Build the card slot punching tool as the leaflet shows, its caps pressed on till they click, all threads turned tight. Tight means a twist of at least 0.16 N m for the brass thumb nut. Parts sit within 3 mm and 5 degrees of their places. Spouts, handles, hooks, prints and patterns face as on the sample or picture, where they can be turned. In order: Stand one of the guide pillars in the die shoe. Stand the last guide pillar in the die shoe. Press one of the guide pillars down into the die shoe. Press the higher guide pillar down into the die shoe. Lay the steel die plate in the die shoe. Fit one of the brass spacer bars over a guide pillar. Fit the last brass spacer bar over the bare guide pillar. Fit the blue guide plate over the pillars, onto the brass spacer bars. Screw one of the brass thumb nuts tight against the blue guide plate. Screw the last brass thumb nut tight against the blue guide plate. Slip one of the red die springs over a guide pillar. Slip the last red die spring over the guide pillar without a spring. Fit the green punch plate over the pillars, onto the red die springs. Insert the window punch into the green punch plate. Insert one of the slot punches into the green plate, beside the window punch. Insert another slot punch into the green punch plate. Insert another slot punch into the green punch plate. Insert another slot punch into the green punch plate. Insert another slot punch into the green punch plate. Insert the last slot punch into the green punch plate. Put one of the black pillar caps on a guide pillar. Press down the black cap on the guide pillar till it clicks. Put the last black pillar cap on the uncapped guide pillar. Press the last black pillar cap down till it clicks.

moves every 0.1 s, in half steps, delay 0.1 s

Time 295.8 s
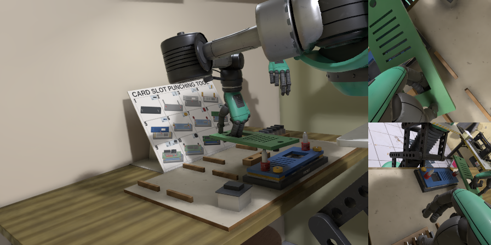C511 R595542593500600500489500401029t515525624i524569625m506569625r490541566l479539560e635490548 L527560518461577551450436558013t516460621i523430625m506433625r490457556l478458551e502501436

L554496518497536498500
L554494518497536498500
L554494515500536497500
L554496511498536499500
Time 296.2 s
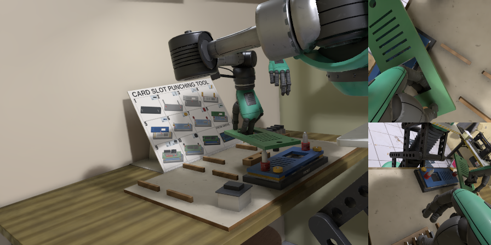C511 R595542594500600500489500401029t515525624i524569625m506569625r490541566l479539560e635490548 L539560523476577559468436570013t516460621i523430625m506433625r490457556l478458551e505501442

L556496509498536499500
L556494509498536499500
L557494508497538498500
L559496504497538498500
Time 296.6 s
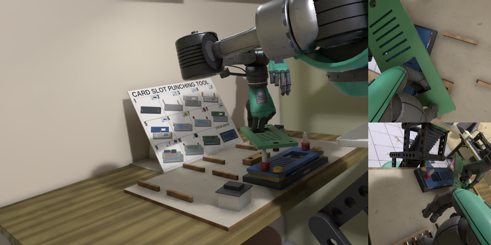C511 R595542593500600500489500401029t515525624i524569625m506569625r490541566l479539560e635490548 L551559526493576565487435575013t516460621i523430625m506433625r490457556l478458551e509501446

L558496503498538499500
L557494500497538500500
L557494498497538500500e520492520
L558494496497538500500e520490520
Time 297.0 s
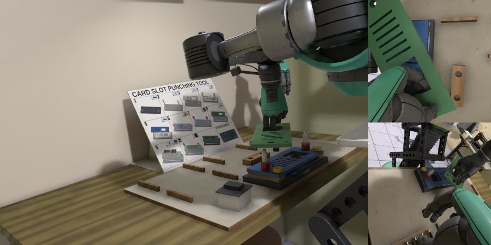C511 R595542594500600500489500401029t515525624i524569625m506569625r490541566l479539560e635490548 L564559527512576564509435575013t516460621i523430625m506433625r490457556l478458551e513501450

L556496495497538500500e522492521
L556496495497538500500
L554494495497536500500
L549496494497532500500
